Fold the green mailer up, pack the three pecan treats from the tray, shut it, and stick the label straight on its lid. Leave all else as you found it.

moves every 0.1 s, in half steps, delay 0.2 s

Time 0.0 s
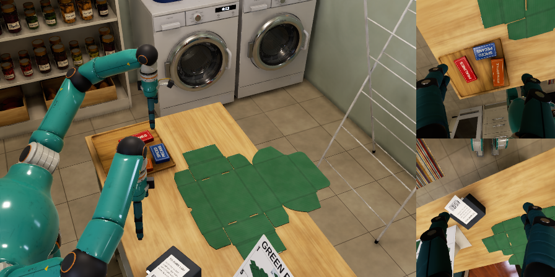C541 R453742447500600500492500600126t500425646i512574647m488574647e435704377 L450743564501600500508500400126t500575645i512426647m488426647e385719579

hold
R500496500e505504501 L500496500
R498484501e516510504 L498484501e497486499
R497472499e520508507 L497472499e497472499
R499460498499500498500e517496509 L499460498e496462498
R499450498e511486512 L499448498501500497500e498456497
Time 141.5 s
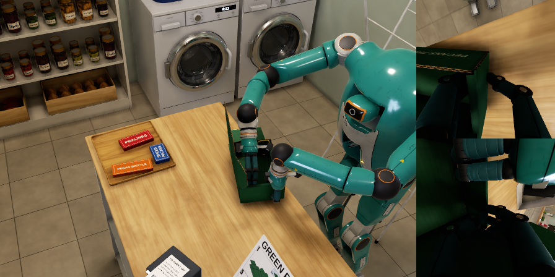C541 R538776509505570429506429430000t500495643i512507646m488506646e559742621 L556789508499598518507518402003t500508643i512488646m488488646e626733466

R497530506t500505498i500492497m500492497 Lt500496498i500505498m500505498
Rt500503500 Lt500501500i500499500m500499500
Rt500499501i500493498m500493498 Lt500502500i500498500m500498500
Lt500502500i500497500m500497500
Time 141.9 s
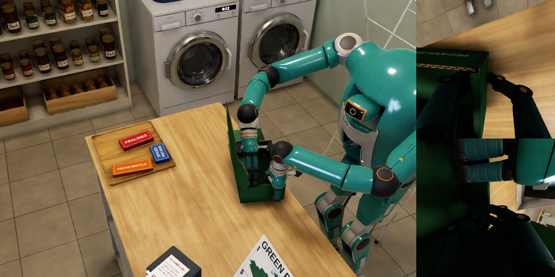C541 R538777510505569428506427431000t500498641i512510647m488509647e560743623 L557790508498599514508514401005t500509643i512487646m488487646e625732467

Rt500499501 Lt500503500i500496500m500496500
Rt500500501 Lt500508501i500494500m500494500
Rt500501501m500491498 Lt500509501
Lt500507501
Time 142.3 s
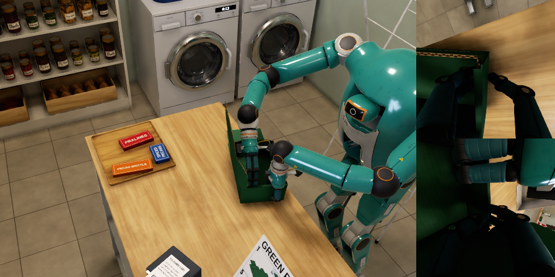C541 R538777510505569428506427432000t500497643i512510647m488510647e560743623 L557789508498599514507514401012t500513644i512483646m488484646e625732467

Rm500491497 Lt500504501
Lm500499500
R494528506
R494532506
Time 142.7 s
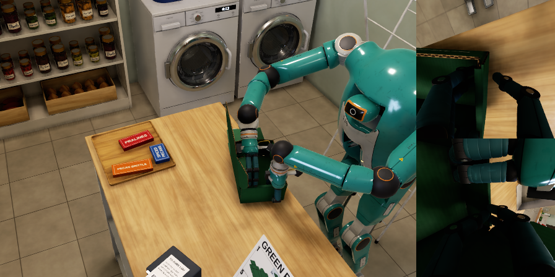C541 R538777510505569428506427432000t500498643i512510647m488510648e560744623 L557789508498599514507514401024t500521645i512479646m488480646e625732467

R493534508
R493536508
R493536508508502498500i500491497
R494534506
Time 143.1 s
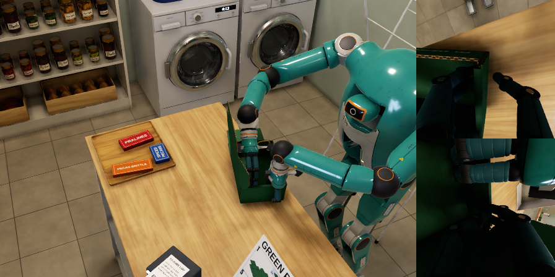C541 R538777511505568427506427432000t500498643i512512648m488512648e560744624 L557789508498599514507514401025t500522645i512479646m488479646e625732467

R494526501
R495516499 Lt500496500i500504500m500504500
R495504496 L496500498
R494490494 Lt500495500i500504500m500505500
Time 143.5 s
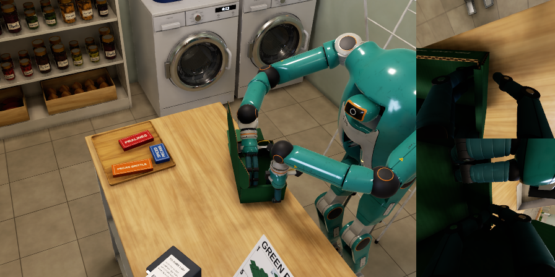C541 R538777511505569428506427431000t500498643i512511648m488511648e560744623 L557789508498599514507514401024t500521645i512480646m488480646e625732467

R496478500 Lt500496500i500505500m500505500
R499468510m500495498 Lt500496500m500505500
R505468532t500492501i500505500m500505500 Lt500496500i500505500m500505500
R510474557501502497500t500476502i500521501m500521501 Lt500496500i500505500m500505500
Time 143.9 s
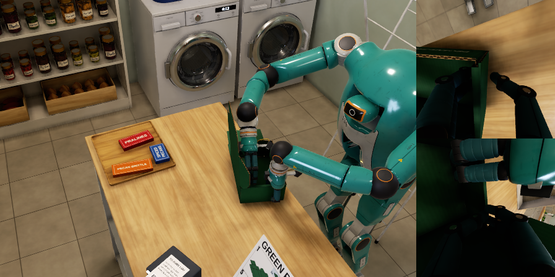C541 R538773511505571429505429430000t500497644i512506646m488505646e559741623 L556789508498599514507514401013t500515645i512485647m488485647e625732467

R519478589500512488500t500473502i500524501m500528501 Lt500496500i500505500m500505500
R525476612499522475500t500473500i500526500m500527500 Lt500499500i500501500m500501500
R528478625500534463500e521486624 Lt500491496i500507497m500507497
R529484622501540458500 Lt500481490i500514493m500514493
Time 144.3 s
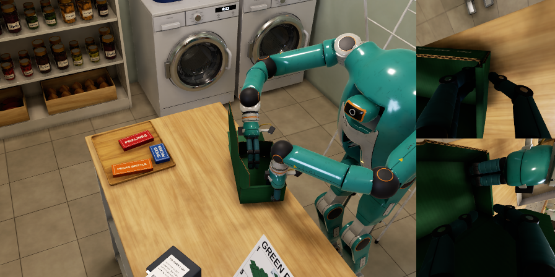C541 R540767526504570429496429430034t500474646i512525647m488526647e559740635 L556789508498599514507514401007t500513646i512488647m488489647e625732467

R525490599501534462500t500496500i500504500 Lt500475485i500519490m500519490
R519492572501524469500 L503502501t500477487i500518491
R511500542505512472500 L511502498499496498500t500477487i500518491m500519491
R506506522507502468500 L523502496499490498500
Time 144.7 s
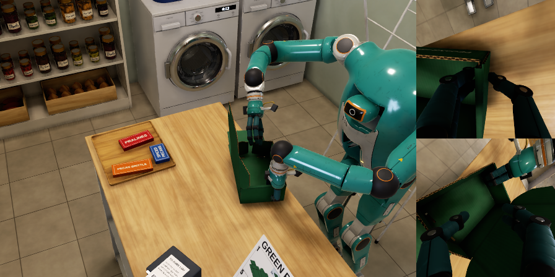C541 R546764549505569428460435435059t500461645i512537647m488538647e564736660 L556789508498599514507514401003t500510644i512490646m488490646e625732467

R502510520508500458500 L537502492500484500500
R500514528511504450500 L547502489502480499500e538500462
R492518539512518449500 L554502490502478499500
R486520547513530454500 L553500492500478500500
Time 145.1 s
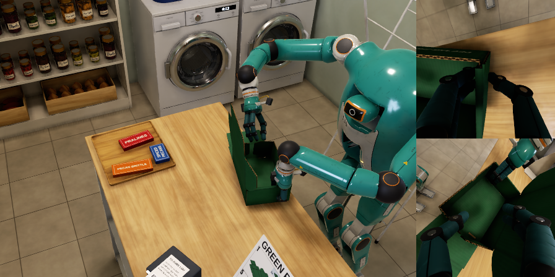C541 R547765556521570432442453434060t500461646i512537647m488538647e566736664 L562789507497599513516514402003t500510644i512490646m488490646e628733463

R480522553515538457500 L553502492500478500500
R477522552514540460500 L552502493501478497500
R481518543512532468500 L541502495501482497500
R487518530509522476500 L530500496500488500500
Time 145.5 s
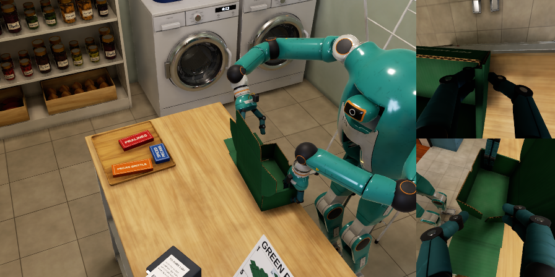C541 R544769566530568433416484447060t500461646i512537647m488538647e568736667 L574789505494599513532514406003t500510644i512490646m488490646e638733455

R494534513506512487500 L515500498500494500500
R498552501e503516498
R502560496500500500500e504522495 L500502500
R502556496
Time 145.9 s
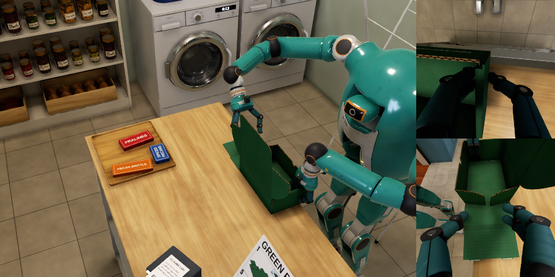C541 R541775572530567432408500460060t500461646i512537647m488538647e570736671 L579789504494599513540514409003t500510644i512490646m488490646e643733452

R501534497
hold
R500502500
hold
